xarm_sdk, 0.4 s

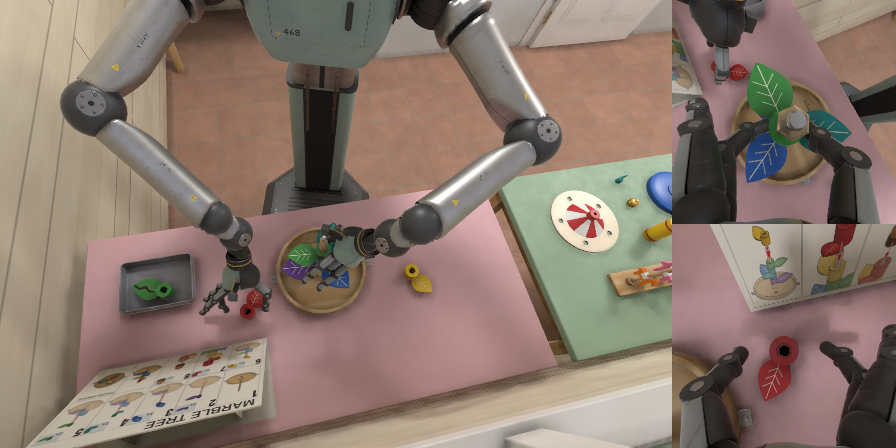R 636 -139 840, 56 5 -83, 11 -99 2, 83, tips 0 -52 145, 23 102 129, 0 50 146, -23 103 129. L 504 54 962, -12 -56 -82, -97 23 -2, 32, tips 0 28 144, 23 -88 141, 0 -22 146, -23 -87 141. Base. Camera 798 49 1790, -41 3 -91, -7 100 7
right.set_servo_cartesian([636.3, -139.5, 839.6, 178.9, -34.1, 7.1])
right.set_gripper_position(562)
right.move_thumb(0.0, -51.5, 144.7)
right.move_index(23.0, 102.4, 129.0)
right.move_middle(0.0, 49.5, 146.4)
right.move_ring(-23.0, 102.8, 129.0)
left.set_servo_cartesian([504.4, 54.5, 962.1, -178.8, -35.2, -104.2])
left.set_gripper_position(218)
left.move_thumb(0.0, 28.3, 144.4)
left.move_index(23.0, -88.2, 140.6)
left.move_middle(0.0, -21.8, 146.0)
left.move_ring(-23.0, -87.4, 141.1)
base.move(0.0, 0.0, 0.0)

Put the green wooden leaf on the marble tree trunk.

right.set_servo_cartesian([636.3, -139.0, 830.6, 178.9, -34.1, 7.1])
right.set_gripper_position(439)
right.move_thumb(0.0, -41.3, 144.7)
right.move_index(23.0, 102.8, 128.7)
right.move_middle(0.0, 39.1, 146.4)
right.move_ring(-23.0, 102.8, 129.2)
left.set_servo_cartesian([504.7, 55.2, 962.3, -178.8, -35.2, -105.2])
left.set_gripper_position(140)
left.move_thumb(0.0, 29.4, 144.4)
left.move_index(23.0, -89.2, 140.6)
left.move_middle(0.0, -23.0, 146.1)
left.move_ring(-23.0, -88.4, 141.1)
